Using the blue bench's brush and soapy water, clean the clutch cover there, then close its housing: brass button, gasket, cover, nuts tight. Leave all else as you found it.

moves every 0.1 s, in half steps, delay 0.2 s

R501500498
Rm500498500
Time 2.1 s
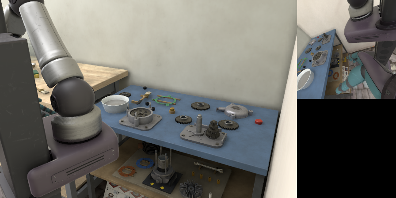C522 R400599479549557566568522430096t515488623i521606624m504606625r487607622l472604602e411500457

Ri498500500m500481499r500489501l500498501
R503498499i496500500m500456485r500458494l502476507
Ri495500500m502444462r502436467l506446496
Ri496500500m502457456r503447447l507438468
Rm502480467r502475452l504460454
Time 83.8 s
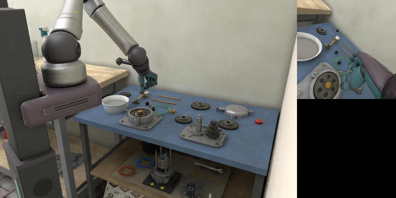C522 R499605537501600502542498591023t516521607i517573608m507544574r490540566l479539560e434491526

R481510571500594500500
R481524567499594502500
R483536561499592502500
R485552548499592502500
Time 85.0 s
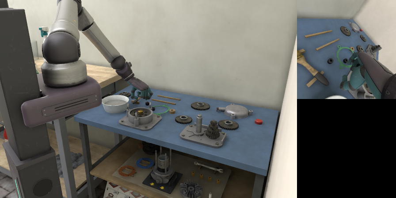C522 R493628560500600500598500478023t516521607i517573608m507544574r490540566l479539560e421505532

hold
R499500497
hold
hold
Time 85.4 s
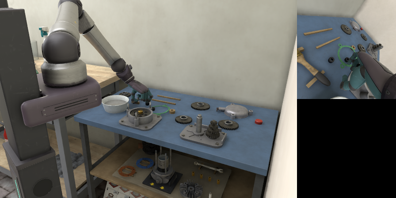C522 R493630560500600500598500478023t516521607i517573608m507544574r490540566l479539560e421508533

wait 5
R501510498
R501522498
R501534498
R501536498
R501536498
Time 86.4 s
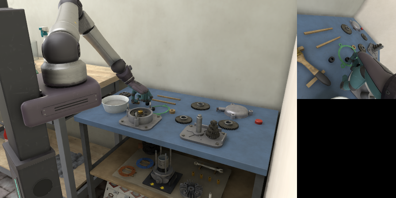C522 R493632560500600500598500478023t516521607i517573608m507544574r490540566l479539560e421509533

R504532498
R509522497
R515510496
R520502492
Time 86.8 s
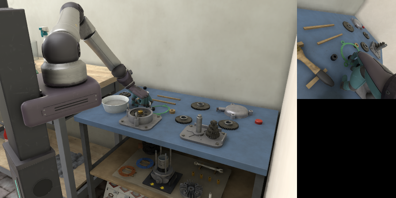C522 R493638560500600500598500478023t516521607i517573608m507544574r490540566l479539560e421515535

R521500490
R523498491i499500500
R522498493
R519500493
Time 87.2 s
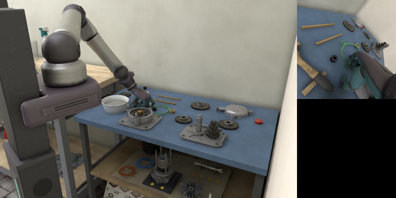C522 R496640559500600500598500478023t516521607i517573608m507544574r490540566l479539560e423516536

R515502496
R511504495
R505506496
hold
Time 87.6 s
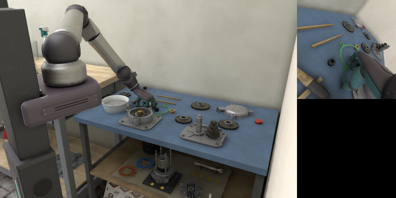C522 R499640558500600500598500478023t516521607i516573607m507544574r490540566l479539560e426517536

hold
Ri500501501
hold
Ri500502501
hold
Rt501505500i500496501
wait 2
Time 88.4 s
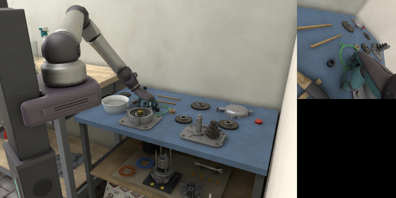C522 R500640558500600500598500478023t516521606i517573607m507544574r490540566l479539560e426517536

R498502499t500503500i500495501
hold
Rt500497500i501496501
Ri501495500
